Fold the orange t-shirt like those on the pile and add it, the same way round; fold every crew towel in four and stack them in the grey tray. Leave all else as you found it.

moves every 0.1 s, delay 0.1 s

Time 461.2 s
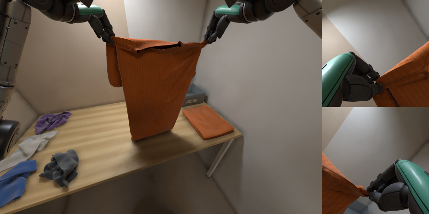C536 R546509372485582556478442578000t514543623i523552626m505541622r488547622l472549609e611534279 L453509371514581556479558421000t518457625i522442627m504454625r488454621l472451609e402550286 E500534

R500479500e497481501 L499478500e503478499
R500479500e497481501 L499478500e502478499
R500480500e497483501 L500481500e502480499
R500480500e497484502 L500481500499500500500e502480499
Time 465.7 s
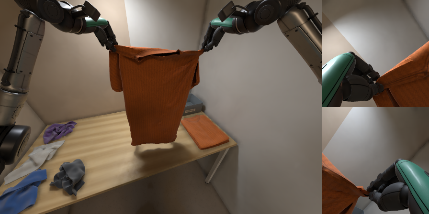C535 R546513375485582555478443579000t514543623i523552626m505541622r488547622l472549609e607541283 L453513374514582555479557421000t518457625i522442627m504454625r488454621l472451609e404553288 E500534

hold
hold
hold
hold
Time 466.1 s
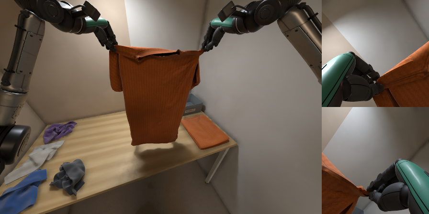C535 R546513375485582555478443579000t514543623i523552626m505541622r488547622l472549609e607541283 L453513374514582555479557421000t518457625i522442627m504454625r488454621l472451609e404553288 E500534

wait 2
B503500502
B509500507
B516500513
B523500518
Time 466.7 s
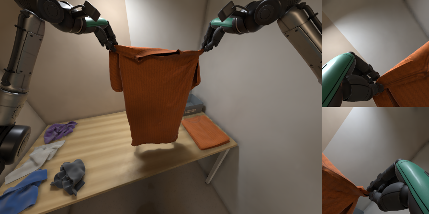C534 R546512375485582556478442579000t514543623i523552626m505541622r488547622l472549609e607541285 L453513374514582556479558421000t518457625i522442627m504454625r488454621l472451609e404553289 E500534

B529501523
B534501526
B537501528
B537501528
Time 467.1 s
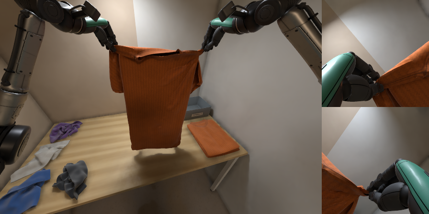C534 R546513375485582555478443579000t514543623i523552626m505541622r488547622l472549609e607541283 L453513374514582556479557421000t518457625i522442627m504454625r488454621l472451609e404553288 E500534

B535501528
B532501525
B529501522
B522501517
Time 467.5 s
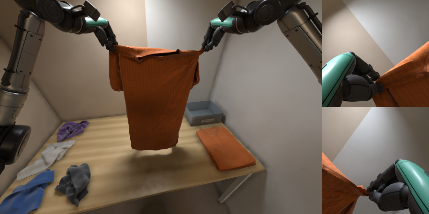C535 R546513375485582555478443579000t514543623i523552626m505541622r488547622l472549609e607541283 L453513374514582555479557421000t518457625i522442627m504454625r488454621l472451609e404553288 E500534

B515500512
hold
B503500502
hold
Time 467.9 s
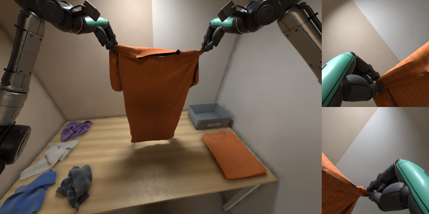C535 R546513375485582555478443579000t514543623i523552626m505541622r488547622l472549609e607541282 L453513374515582555480557420000t518457625i522442627m504454625r488454621l472451609e405553287 E500534

B502500501
B503500502
B505500503
B505500504
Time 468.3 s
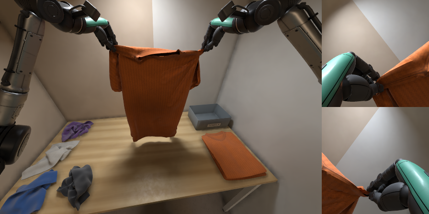C534 R546513375485582555478443579000t514543623i523552626m505541622r488547622l472549609e607541285 L453513374514582556479558421000t518457625i522442627m504454625r488454621l472451609e404553289 E500534

B506500505
B506500505
B507500506
B508500506
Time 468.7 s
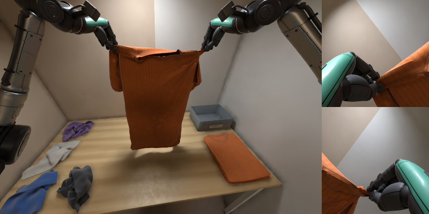C535 R546513375485582555478443579000t514543623i523552626m505541622r488547622l472549609e607541283 L453513374514582555479557421000t518457625i522443627m504454625r488454621l472451609e404553288 E500534

B509500507
B510500507
B510500508
B511500508
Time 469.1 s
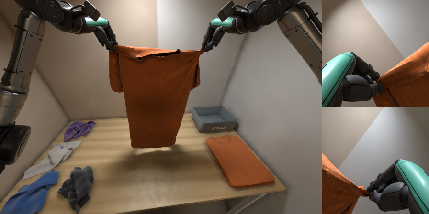C534 R546513375485582555478443579000t514543623i523552626m505541622r488547622l472549609e607541284 L453513374514582556479557421000t518457625i522443627m504454625r488454621l472451609e404553289 E500534

B511500509
B511500509
B511501509
B512501508
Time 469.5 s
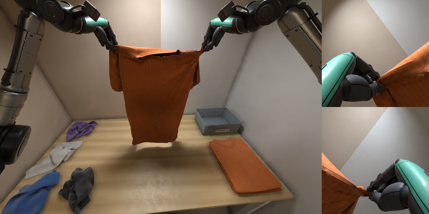C534 R546513375485582555478443579000t514543623i523552626m505541622r488547622l472549609e607541283 L453513374514582555479557421000t518457625i522443627m504454625r488453621l472451609e404553288 E500534

B512500509
B511500509
B511500509
B511500508
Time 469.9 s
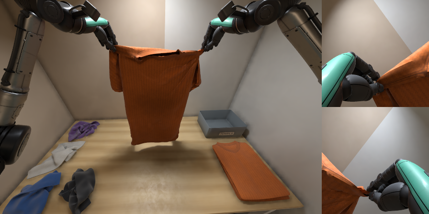C535 R546513375485582555478443579000t514543623i523552626m505541622r488547622l472549609e607541284 L453513374514582555480557421000t518457625i522443627m504454625r488453621l472451609e404553288 E500534

B511500508
B510500508
B509500507
B509500507
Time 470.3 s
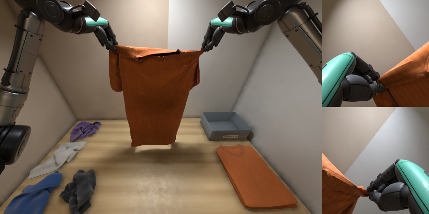C534 R546513375485582555478443579000t514543623i523552626m505541622r488547622l472549609e607541283 L453513374514582556479557421000t518457625i522443627m504454625r488453621l472451609e404553288 E500534

B509500506
B508500506
B507500505
B506500505
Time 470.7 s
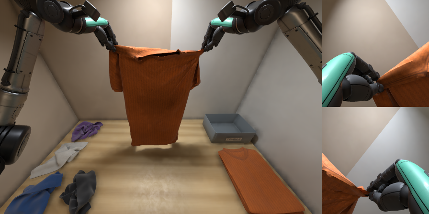C535 R546513375485582555478443579000t514543623i523552626m505541622r488547622l472549609e607541283 L453513374514582555479557421000t517457625i522443627m504454625r488453621l472451609e404553288 E500534

B505500504
B504501504
B504500503
hold
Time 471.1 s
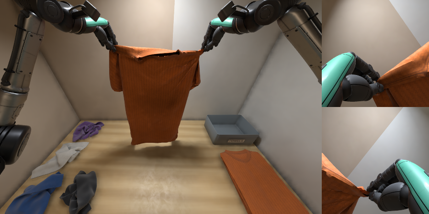C535 R546513375485582555478443579000t514543623i523552626m505541622r488547622l472549609e607541283 L453513374514582555479557421000t517457625i522443627m504454625r488453621l472451609e404553288 E500534

hold
hold
hold
hold
